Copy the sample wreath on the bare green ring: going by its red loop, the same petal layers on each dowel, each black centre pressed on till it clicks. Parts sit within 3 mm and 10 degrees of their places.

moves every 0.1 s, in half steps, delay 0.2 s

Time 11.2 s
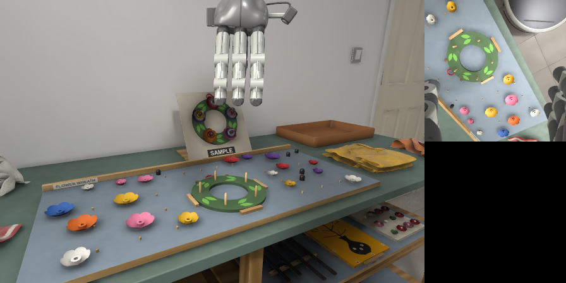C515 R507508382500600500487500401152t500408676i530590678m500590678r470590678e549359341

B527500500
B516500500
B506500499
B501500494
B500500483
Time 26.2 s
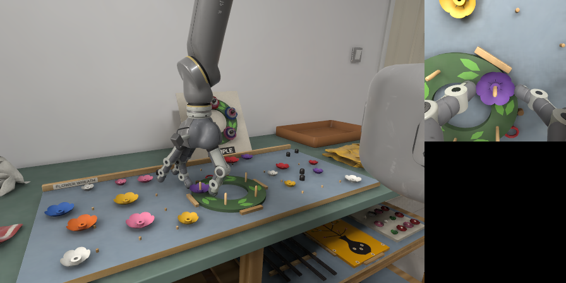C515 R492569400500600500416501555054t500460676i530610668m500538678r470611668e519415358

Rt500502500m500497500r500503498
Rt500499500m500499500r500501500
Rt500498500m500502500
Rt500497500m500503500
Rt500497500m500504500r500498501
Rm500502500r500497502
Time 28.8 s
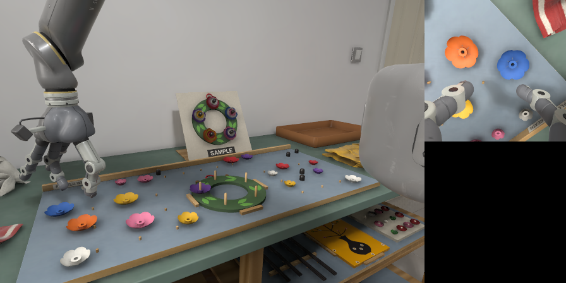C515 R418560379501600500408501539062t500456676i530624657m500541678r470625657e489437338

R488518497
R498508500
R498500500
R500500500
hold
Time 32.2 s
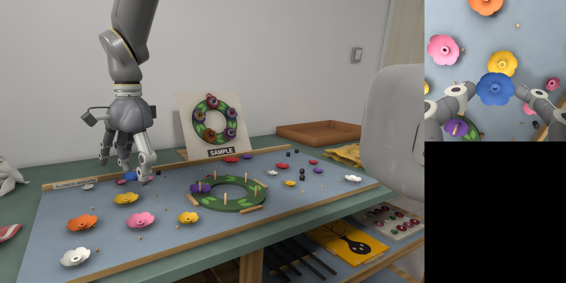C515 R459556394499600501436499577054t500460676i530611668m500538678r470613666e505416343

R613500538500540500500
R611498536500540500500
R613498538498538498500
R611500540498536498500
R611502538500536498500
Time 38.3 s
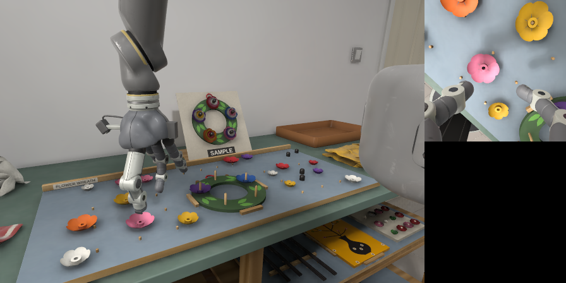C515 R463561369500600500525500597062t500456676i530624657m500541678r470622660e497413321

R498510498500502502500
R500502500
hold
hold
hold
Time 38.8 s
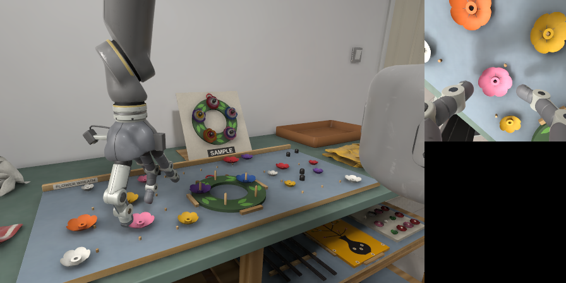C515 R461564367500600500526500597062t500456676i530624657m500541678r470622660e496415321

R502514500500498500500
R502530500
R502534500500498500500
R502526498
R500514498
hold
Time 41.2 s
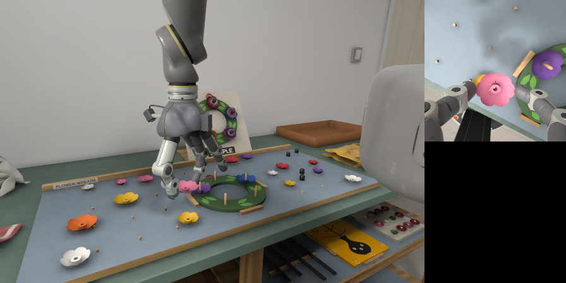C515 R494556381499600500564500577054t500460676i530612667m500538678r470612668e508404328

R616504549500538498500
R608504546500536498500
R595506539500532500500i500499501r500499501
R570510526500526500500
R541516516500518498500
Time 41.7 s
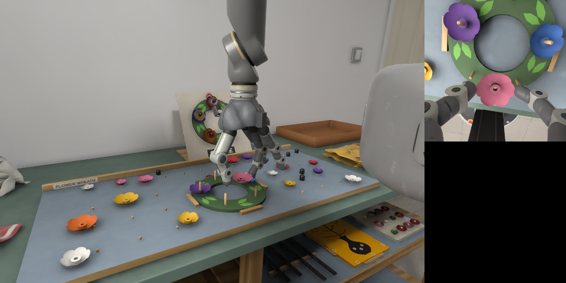C515 R521557392500600500585500552054t500460676i530611667m500538678r470613667e518403342

R517514508500510498500r500501499
hold
R500500500
Rr500499500
hold
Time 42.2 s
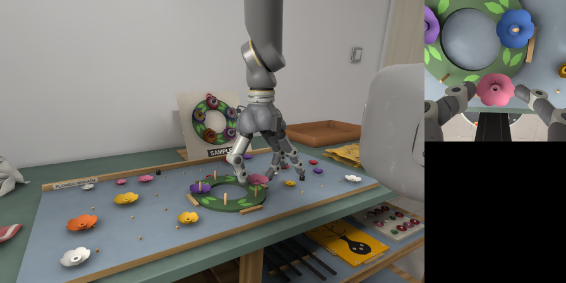C515 R527560394500600500590500544054t500460676i530610668m500538678r470613667e519405346

hold
R500504502
R498508502
R498508502
R498508500
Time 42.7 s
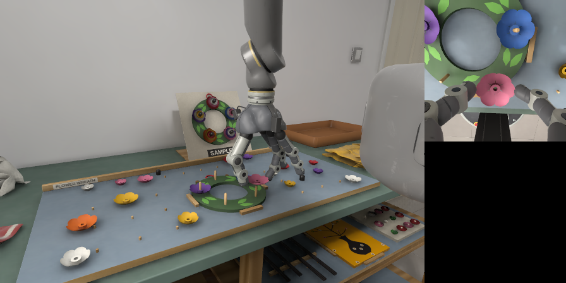C515 R527561395500600500590500544054t500460676i530610668m500538678r470611667e518405347

R500506500
R500506500
R500506500
R502510500
R502516500
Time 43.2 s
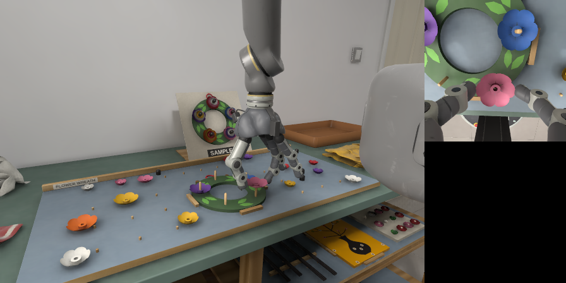C515 R526562395500600500590500545054t500461676i530610668m500538678r470611667e518407348

R500520500
R498520500
R500518500
R500512500
R500508500
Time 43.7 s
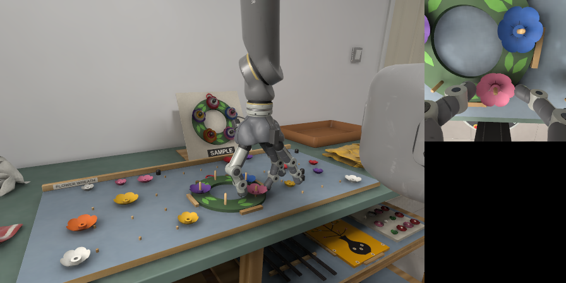C515 R526568395500600500590500545054t500461676i530610668m500538678r470611667e518410352

hold
hold
hold
Rt500502500m500496500
Rt500501500m500499500
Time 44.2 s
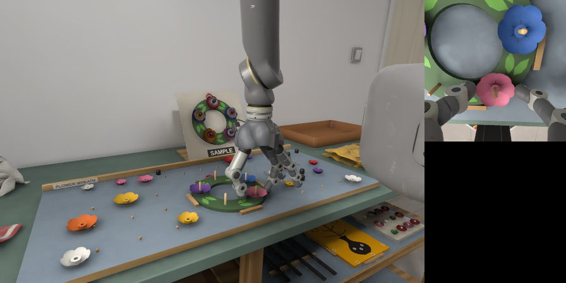C515 R526569395500600500590500544054t500461676i530610668m500538678r470611667e518411352

Rt500499500m500501500
Rt500498500m500502500
Rt500497500m500503500
hold
Rt500498500i500503498m500501500r500502498
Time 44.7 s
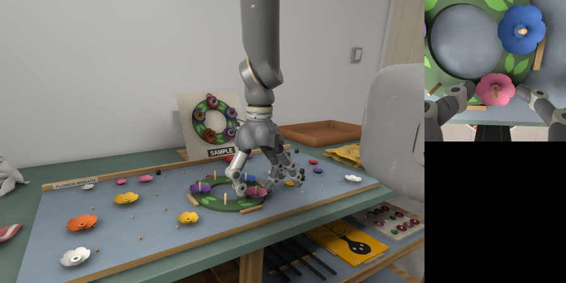C515 R526569395500600500590500544058t500459676i530610668m500540678r470611667e518411352

Rt500498500i500508494r500508495
R500498500i500511492r500510493
R500488500i500510492r500509493
R504474500500498500500r500505496
R520464506500494500500i500503497r500503497
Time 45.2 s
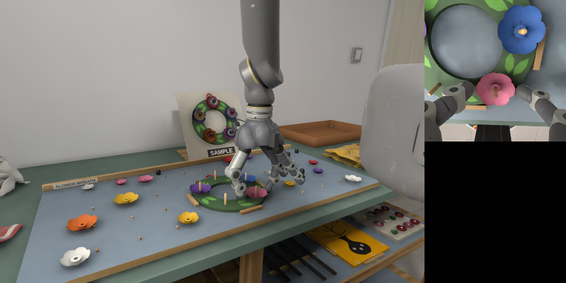C515 R526568395500600500590500545061t500457676i530622660m500541678r470619662e518410352

R541462514500490500500i500505496
R572470525500486500500i500505496r500505496
R595480533500482500500r500503497
R607490536498478500500
R609496536498476500500r500505496
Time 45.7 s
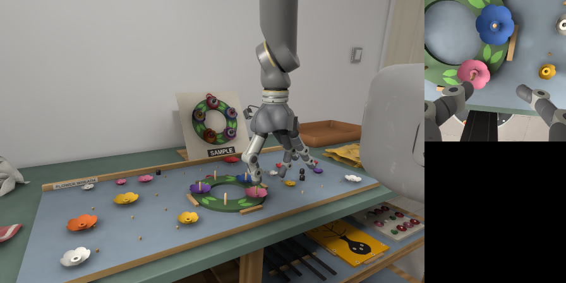C515 R542559400500600501584500555061t500457676i530624658m500541678r470620661e529403354

R609498538500476500500r500505496
R611500538500476500500i500502498
R611500536500476500500r500504496
R609500538500476500500
R609502538500476500500
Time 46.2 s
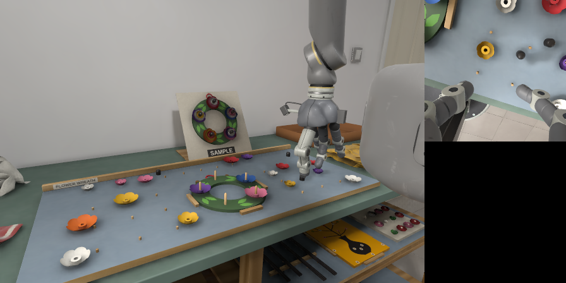C515 R572559410500600500568501573061t500457676i530623659m500541678r470623659e550404366

R607506536502478498500
R596512531502482498500
R576516525500484500500
R547520516500488500500
R521520508502494498500
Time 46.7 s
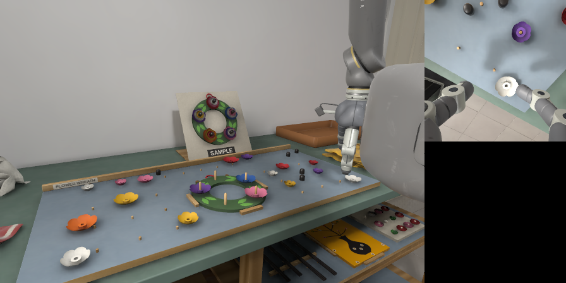C515 R600561420499600499552501586061t500457676i530623659m500541678r470625657e569410375

R506512503502498498500
hold
R500500500
hold
R500502500t500504500i500502498m500496500
R500516500t500505500m500495500
R500530500m500495500
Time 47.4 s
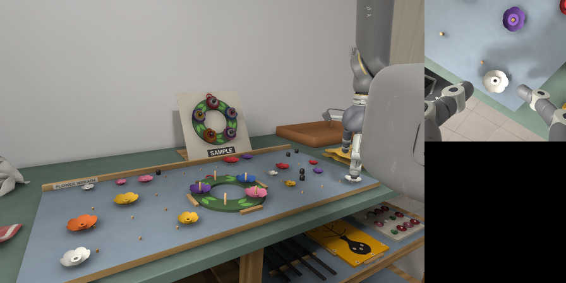C515 R603564421500600500549500587060t500457676i530623659m500541678r470625657e571412376

R500532500t500502500i500502498r500499501
R500526500t500503499i500499500m500495499r500495505
R500514498t500501500i500503498m500498500r500500501
Rt500503499i500501499m500496499r500496503
R498502500t500501501i500505496m500501501r500502498
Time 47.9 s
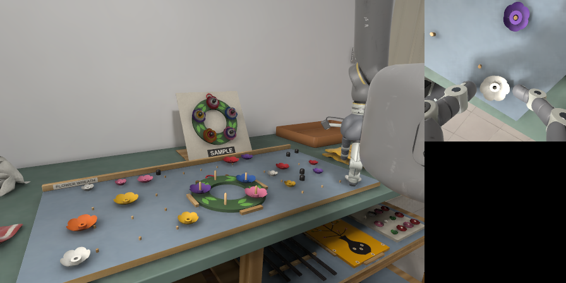C515 R603571421500600500549500587050t500461675i530619662m500535677r470623659e573417380

Ri500505496m500502501r500503497
R500502500t500503501m500497501
Rt500505500m500496500
Rm500495500
Rt500506500m500495500
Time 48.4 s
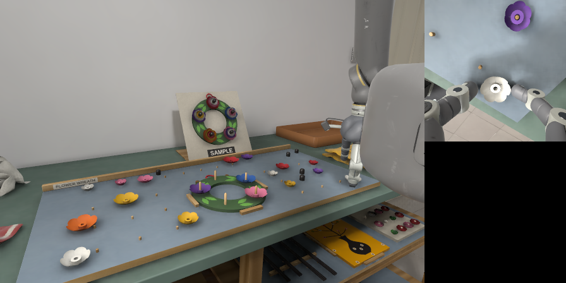C515 R603571421500600500549500587047t500463676i530624658m500534678r470621660e573417380

Rm500495500
Rt500502499i500499501m500497499r500503497
R500502500t500502499i500495504m500495499r500500499
R500496500t500504499i500493506m500494499r500498501
R498484500i500493506r500498501
R494464499500496500500i500492506
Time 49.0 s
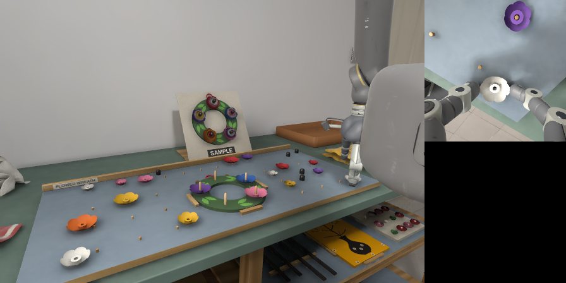C515 R603571421500600500549500587041t500466676i530622659m500530678r470619662e573417379

R484450499500490500500r500502498
R458450498500488500500
R428456495500486500500i500497502
R398468495498484500500
R382482493498482500500e424484473
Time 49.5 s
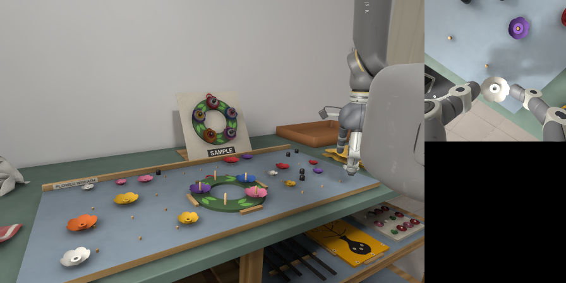C515 R596560420500600500543500590041t500466676i530613666m500530678r470611668e566407372

R374494493500482500500e424492477
R372498494500480500500e432494478
R374498493498480500500
R374500493498482500500
R374502495500482500500
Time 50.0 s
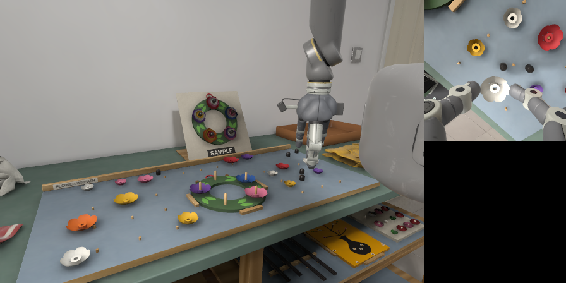C515 R559556418500600500524500597041t500466676i530611667m500530678r470611668e546405365

R376504493500482502500
R390504494500484502500
R412508494500486502500
R442514497500490502500
R470516499
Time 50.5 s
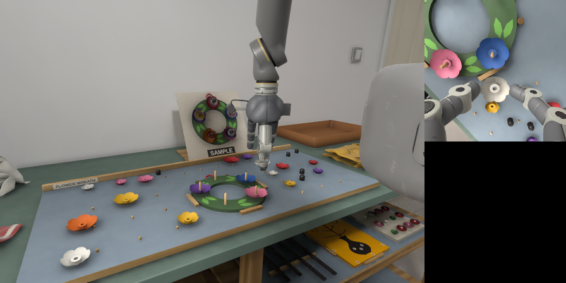C515 R529557416500600500509500600041t500466676i530611667m500530678r470611668e531407360

R488510501502498500500
hold
hold
R502500500
hold
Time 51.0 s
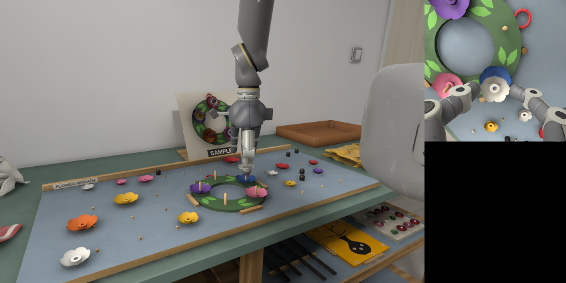C515 R523560416500600500506500600041t500466676i530611667m500530678r470611668e528409360

hold
R502504500
R504508502
R502508502
R500506500
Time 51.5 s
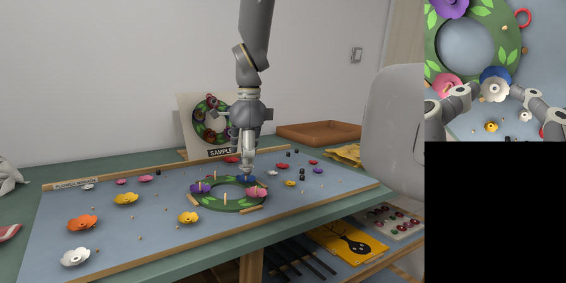C515 R523561416500600500506500600041t500466676i530611667m500530678r470611668e528410361

R500506500
hold
R500506500
R500508500
R500512500
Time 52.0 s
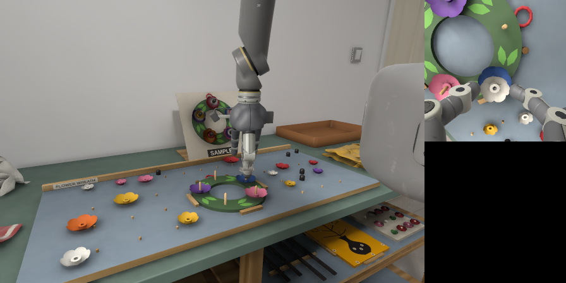C515 R523562416500600500506500600041t500466676i530611667m500530678r470611668e528411362

R500516500
R500514500
R500510500
hold
R500502500
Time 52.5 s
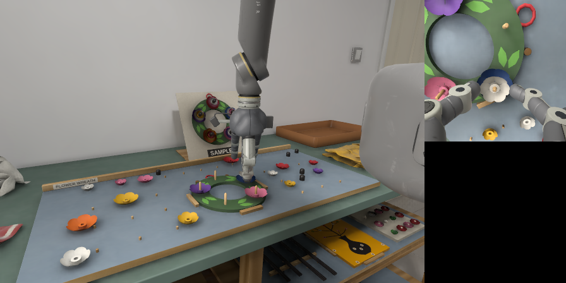C515 R523566416500600500506500600041t500466676i530611667m500530678r470611668e528413363

hold
hold
Rt500502500m500496499r500505497
Rt500501500m500498500r500502499
Rt500499500m500501500r500499500
Rt500498500m500502500
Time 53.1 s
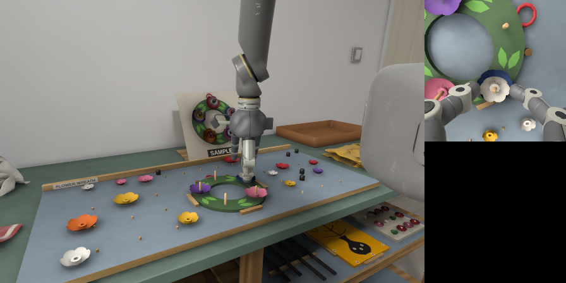C515 R523566416500600500506500600041t500466676i530611667m500530678r470613667e528413364

Rt500496500m500504500r500497502
Rm500504500r500497502
Rr500498502
Rt500499500i500506496r500506496
R500498500i500509493r500512491
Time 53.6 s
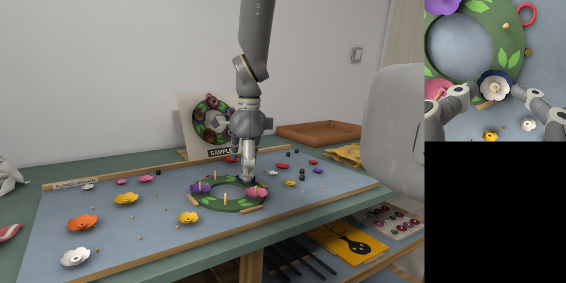C515 R523566416500600500506500600049t500462676i530611667m500535679r470609669e528413364

R500486500i500510492r500508493
R498474498i500508494r500506495
R483470484500494500500i500505496r500505496
R465474467498488500500r500505496
R443482447500482500500i500501499r500505496
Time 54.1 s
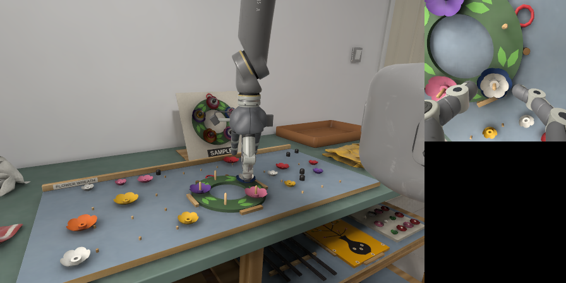C515 R522561415500600500504500600050t500462676i530624658m500536679r470618663e528410360

R426488431500476500500r500504496
R415494422500470498500
R413498420500468498500
R409500417498466500500r500505496
R411500416498462500500r500503497
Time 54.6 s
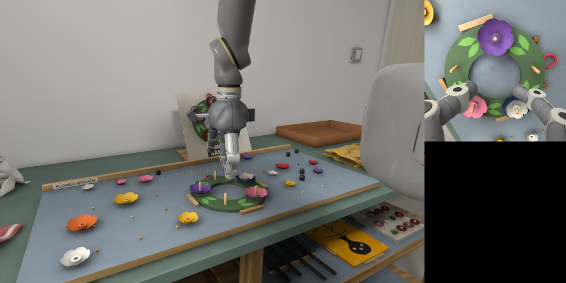C515 R504559398500600501482499598050t500462676i530624657m500536679r470621660e520405347

R411500418500462500500r500504496
R409500417500462500500r500501499
R409500417500460500500
R411500418498460500500
R411500418498462502500e466510451
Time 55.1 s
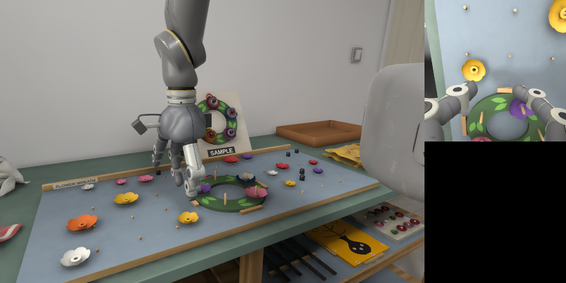C515 R479558375500600501448500586050t500462676i530624657m500536679r470625657e510405334

R411500420500464502500e467512449
R411502418500466500500
R413506418500470500500
R420510428500472502500
R437514442500476502500
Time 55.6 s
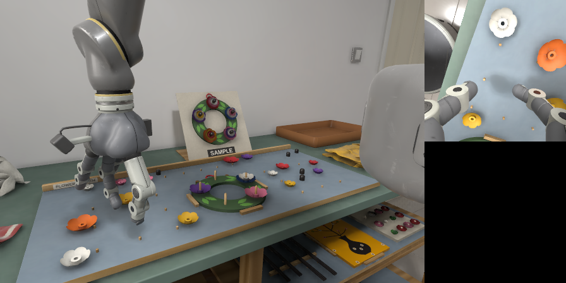C515 R454559352501600500422500562050t500462676i530624657m500536679r470625657e500409320

R461520462500484500500
R482524482500492500500
R492516495
hold
hold
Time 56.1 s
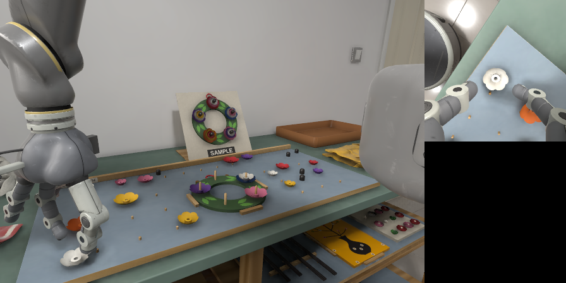C515 R441564340501600500413500548050t500462676i530624657m500536679r470625657e494415316

hold
hold
R502514500500498500500
R502530500
R502534502500498500500
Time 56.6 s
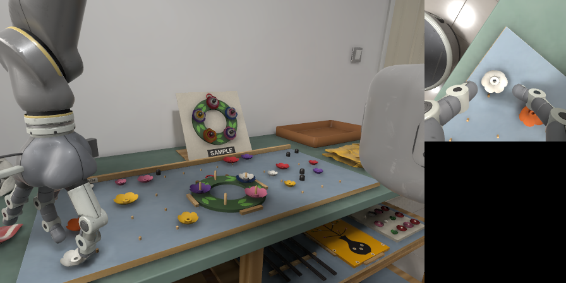C515 R441564340500600500413500548050t500462676i530624657m500536679r470625657e494416316

R502526500
R502514500
R500504500
hold
hold
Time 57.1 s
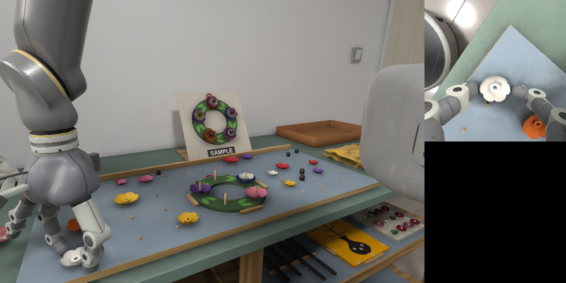C515 R441571340500600500412500547050t500462676i530624657m500535678r470625657e492420318

Rt500506500m500495500
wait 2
Rt500506500m500495500
Rt500502499m500497499
Rt500503499i500495504m500495499r500495504
R500498500t500504499i500493506m500494499r500493506
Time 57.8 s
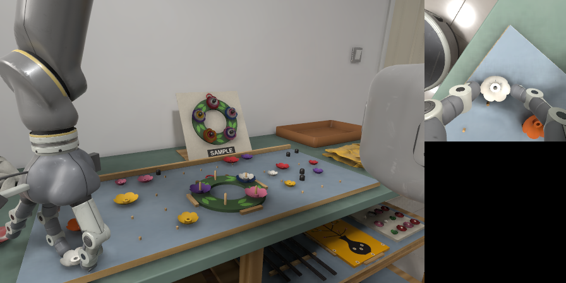C515 R441571340500600500412500547042t500467676i530624657m500532678r470625657e492420318

R500490500i500493506m500494499r500493506
R502476500i500492506r500492506
R506458505
R518448520500502500500i500495503
R536450543500504500500i500497502r500497502
R556462567498504500500
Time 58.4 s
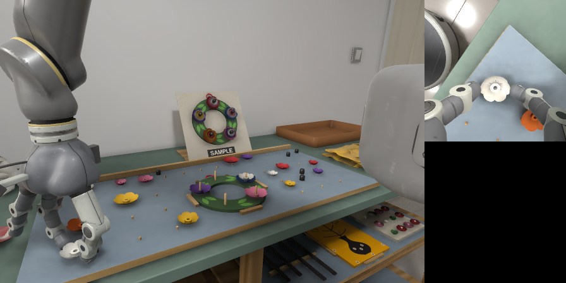C515 R442564341500600500412500547041t500467676i530614666m500531678r470614666e496413317

R571474585498504500500
R578486593
R580496596500504500500
R582500596500506498500
R580500596
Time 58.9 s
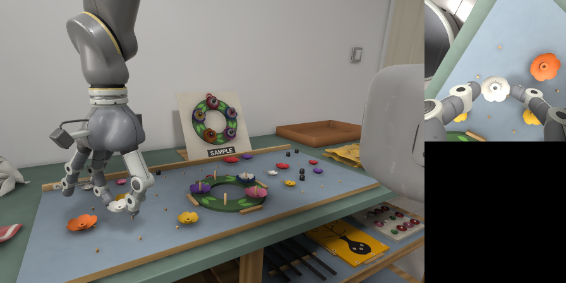C515 R460556363499600500414500550041t500467676i530611667m500531678r470612667e508406332

R580500596500504498500
R580502596500504500500
R574504589500504500500
R565506576
R547510555502502500500
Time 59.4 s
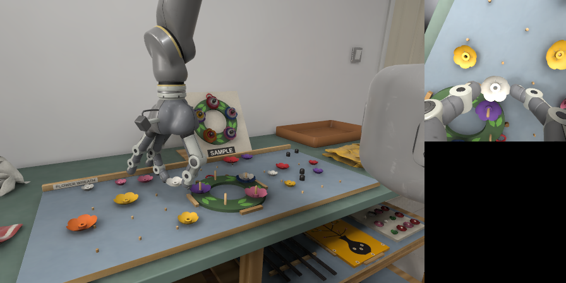C515 R484557392500600500416500554041t500467676i530611667m500531678r470612667e519406348

R527516531502502500500
R513514515e495512510
hold
R500500500
hold
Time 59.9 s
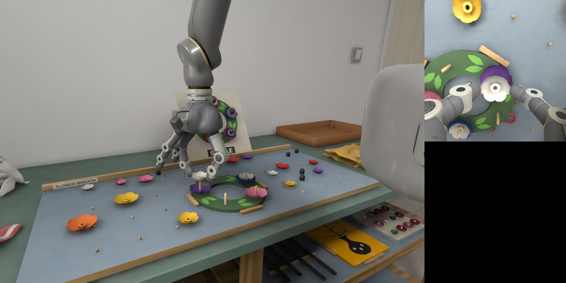C515 R492560400500600500416500555041t500467676i530611667m500531678r470612667e522408354

hold
R500504500
R500508502
R500510502
R500508500
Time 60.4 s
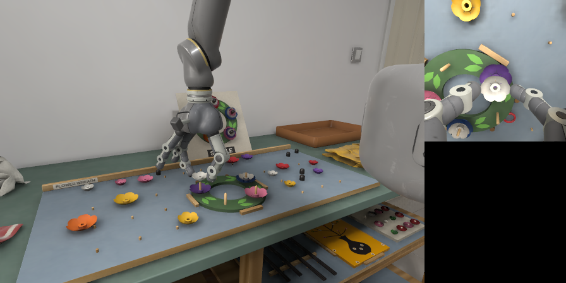C515 R492560400500600500416500555041t500467676i530611667m500531678r470612667e521409354

R500506498
R500504500
R500506500
R500508500
R500512500
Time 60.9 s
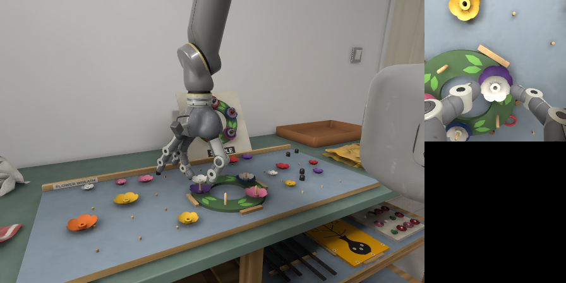C515 R492562400500600500416500555041t500467676i530611667m500531678r470612667e521410355

R500514500
R500514500
R500512500
hold
hold
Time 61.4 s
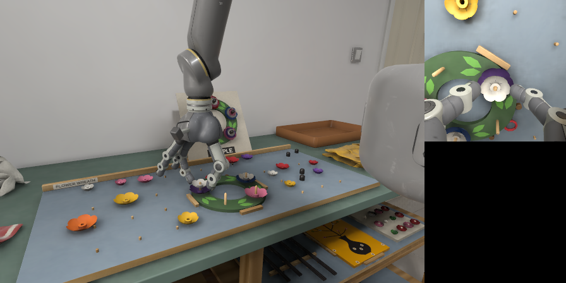C515 R492566400500600500416500555041t500467676i530611667m500531678r470612667e520413356

hold
Rt500503499m500496499r500499501
Rt500501500m500499500r500499500
Rt500499500m500501500r500500499
Rt500498500m500502500r500501499
Rt500496500m500503500
Rt500495500m500504500r500501500
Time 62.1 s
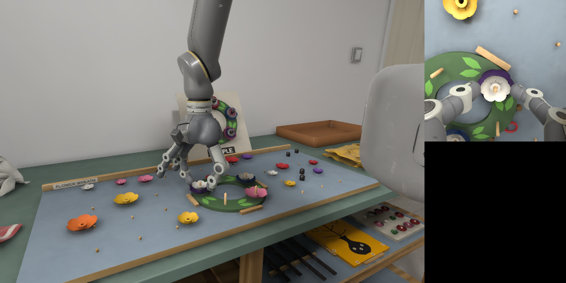C515 R492566400500600500416500555043t500466676i530611667m500532678r470610667e520413356

Rt500490500i500506496m500509500r500506496
Rt500492500i500510493r500509494
Ri500510492r500510493
Ri500507494r500507494
R500498500i500504496
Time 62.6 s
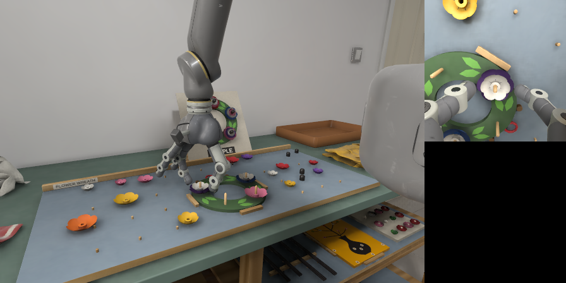C515 R492566400500600500416500555061t500457676i530620661m500541678r470621660e520413357

R500488500i500503497r500504497
R498478498500498500500r500503497
R489474493500488500500r500504497
R475476484498474500500
R452480472500464500500
